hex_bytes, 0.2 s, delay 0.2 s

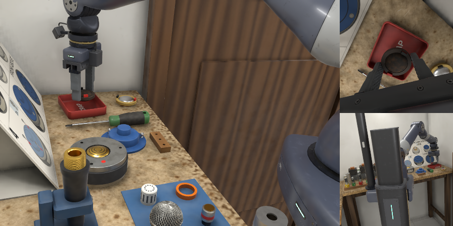R -188 338 805, 0 100 0, 26 0 97, 58. Camera 392, 5 42 90, 99 -11 0

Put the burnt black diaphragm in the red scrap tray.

82C7FF8AD8008008007E7
